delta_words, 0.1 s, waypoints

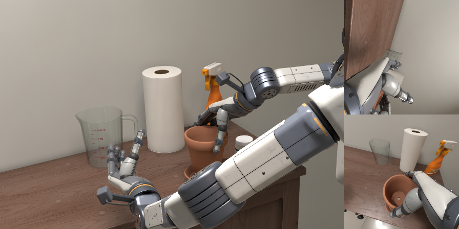R 58 619 1322, -43 88 -19, -38 2 93, 96, tips 16 -8 123, 21 116 118, 3 109 125, -13 104 122, -28 103 103. L -128 532 1142, 9 -62 78, 63 -56 -53, 96, tips 15 10 124, 21 -102 125, 4 -103 125, -12 -104 122, -28 -102 103. Camera 1534, -2 38 92, 100 5 0

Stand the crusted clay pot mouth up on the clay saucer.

R right 1 down 9 near 1 tipleft 1 close 6t495529501i497467508m505475502r502498501l500500500 L right 0 tipaway 0t500500500i500500500m500500500r500500500
